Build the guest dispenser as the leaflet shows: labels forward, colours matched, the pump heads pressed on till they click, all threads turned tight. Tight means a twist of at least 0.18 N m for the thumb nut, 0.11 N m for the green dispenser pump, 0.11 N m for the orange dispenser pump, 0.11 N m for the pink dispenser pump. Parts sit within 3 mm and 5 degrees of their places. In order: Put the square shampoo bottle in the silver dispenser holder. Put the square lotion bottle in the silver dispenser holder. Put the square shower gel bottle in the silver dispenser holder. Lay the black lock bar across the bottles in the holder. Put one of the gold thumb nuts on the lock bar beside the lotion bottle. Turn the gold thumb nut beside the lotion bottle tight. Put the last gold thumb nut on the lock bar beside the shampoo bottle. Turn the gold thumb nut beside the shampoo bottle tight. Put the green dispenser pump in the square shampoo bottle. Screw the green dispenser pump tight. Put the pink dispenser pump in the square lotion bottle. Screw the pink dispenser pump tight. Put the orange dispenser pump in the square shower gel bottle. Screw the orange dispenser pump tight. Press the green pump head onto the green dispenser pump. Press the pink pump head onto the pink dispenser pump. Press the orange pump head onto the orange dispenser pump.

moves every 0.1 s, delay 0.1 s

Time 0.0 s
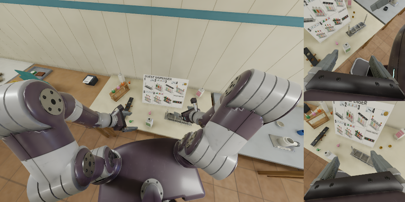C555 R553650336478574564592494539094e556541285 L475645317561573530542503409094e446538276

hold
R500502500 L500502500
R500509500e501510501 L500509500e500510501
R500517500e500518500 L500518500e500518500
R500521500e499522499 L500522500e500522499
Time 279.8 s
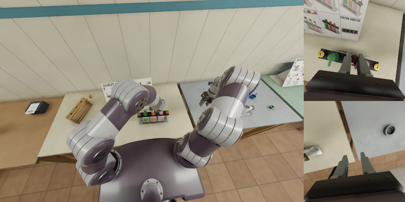C556 R600663356499600499600501504038e572559313 L512667355499588548600500502022e487560298

L532505492500528499500
L519510494500517499500
L509508497500509499500
hold
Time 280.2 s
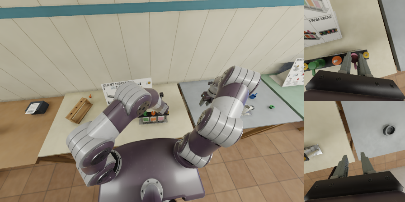C556 R600663356499600499600501504038e572559313 L523670353513588546596500472022e489562297

hold
hold
L498501500499499500500
L497503500
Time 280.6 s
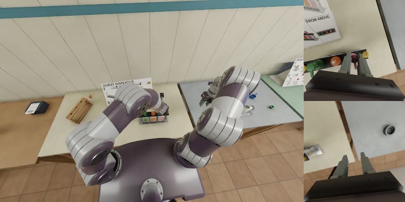C556 R600663356499600499600501504038e573559313 L523670353513588546596500472022e489563298

L498504500500499500500
L498504499
L499504498
L499505499
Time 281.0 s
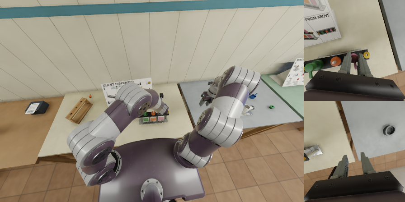C556 R600663356499600499600501504038e572559312 L522673354513588546596500473022e489564298

hold
hold
L499501499
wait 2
L499504499
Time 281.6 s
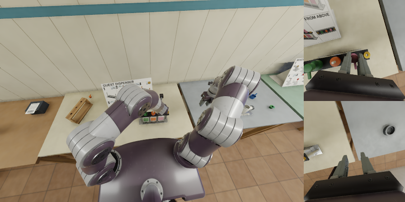C556 R600663356499600499600501504038e573559313 L522673354513588546596500473022e489565298

L499506499
L499508499
L498509499
L498509499499500500500
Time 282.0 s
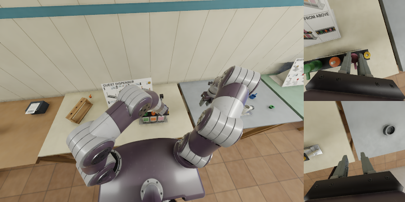C555 R600663356499600499600501504038e573559313 L523675354513588547596500473022e489567299

hold
hold
L499501499
L499498499
L499497499
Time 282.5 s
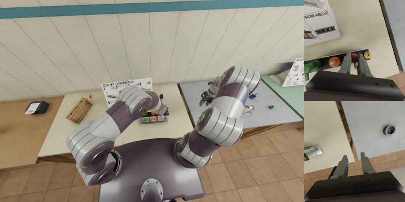C556 R600663356499600499600501504038e573559313 L522675354513588546596500473022e489566299

hold
hold
L499500498
L499502499500500500516
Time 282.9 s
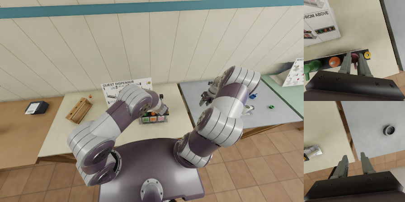C556 R600663356499600499600501504038e572559312 L522675354513588546596500473022e489566298

hold
hold
hold
L499498498
